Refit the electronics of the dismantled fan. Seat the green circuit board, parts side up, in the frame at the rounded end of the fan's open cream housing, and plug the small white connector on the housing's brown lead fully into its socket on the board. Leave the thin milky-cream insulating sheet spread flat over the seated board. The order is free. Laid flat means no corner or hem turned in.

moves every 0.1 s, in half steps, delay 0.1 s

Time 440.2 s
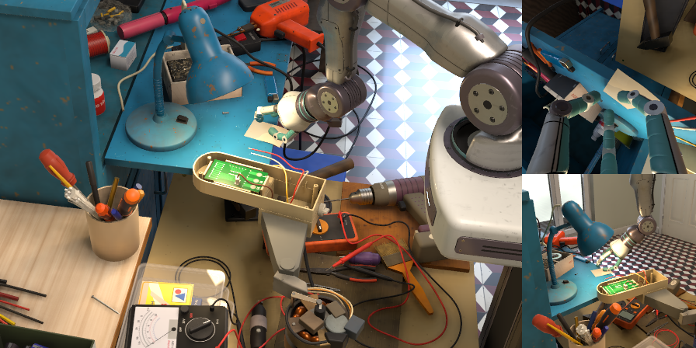C543 R517769573449570550450524417025t500480623i517510623m483510623e546673545

R507478495503498501500
R518482485510496503500i502501500
R531494472516492503500i497498499
R537502466520490502500
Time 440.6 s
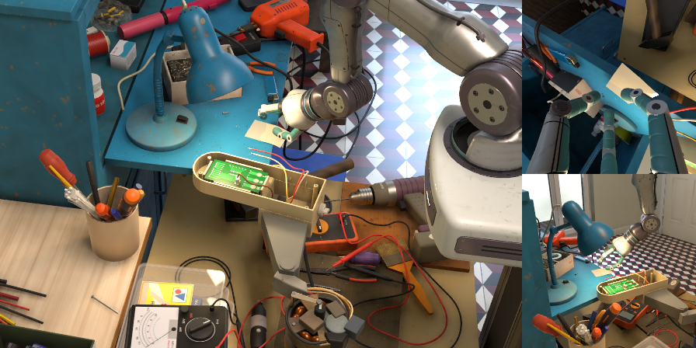C543 R520766571447567552452527417028t500480623i521512624m483510623e546671545

R539504465520490502500i497498499
R541504465520490502500
R537504468520492502500
R522502479513494502500
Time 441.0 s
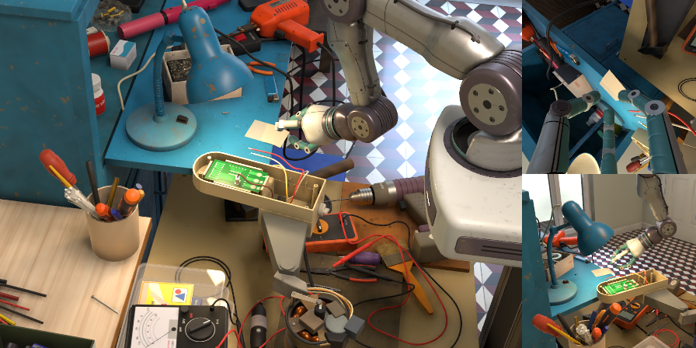C543 R528767564443559557457538418026t500480623i518510623m483510623e545679546

R508500493
R502500499
hold
R500502500501500502500t500499500m499501500
R500516500507500508500
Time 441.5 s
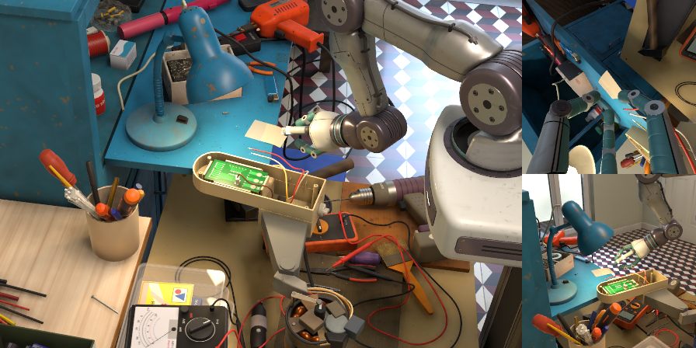C543 R529767562442556559459542419026t500480623i518510623m483510623e545684547

R501532502514500516500
R498536505517500517500
R494532508515500514500m501499500
R488520513510500509500t500503499i495497498m505497498
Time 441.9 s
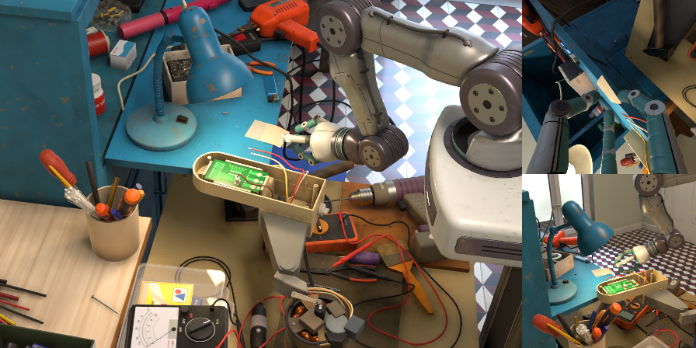C543 R529772563438546563455544423027t500480623i518510623m482510623e546695546

R484508516t500500501i499500500m501500500
R483502517t500503499i496498498m504498498
R483500517t500503501i498499501m502499501
R489502512t500506500i497498501
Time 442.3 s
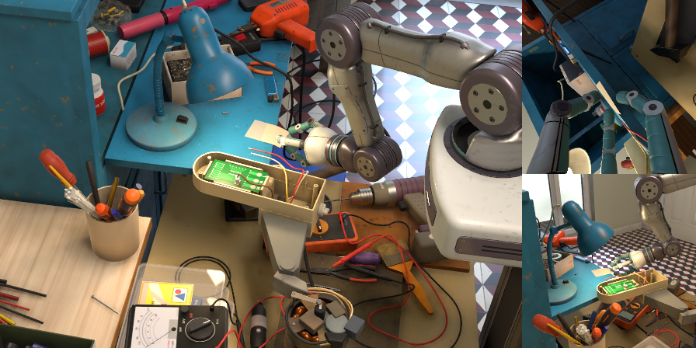C543 R526774566436541565453546425023t500481623i515509622m485509622e546699546

Rt500503499i497498499m503499499
Rt500504500i497498500m503498500
Rt500504500i496498500m503498500
hold
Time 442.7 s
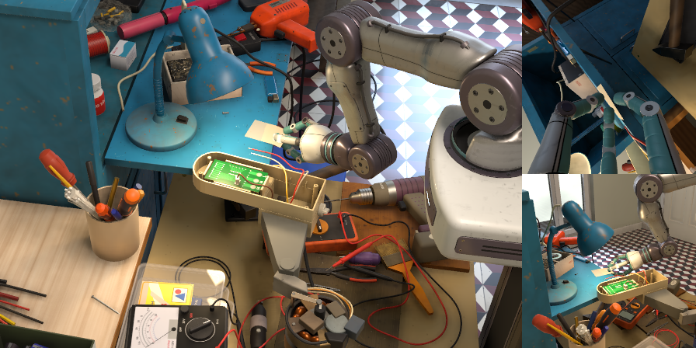C543 R524775568436541565453546425014t500486622i512507622m488507622e546699546

Rt500504500i497498500m503498500
Rt500502499i497498498m503498498
Rt500501500i499499500m502499500
Rt500502499i497498499m503498499
Ri497498499
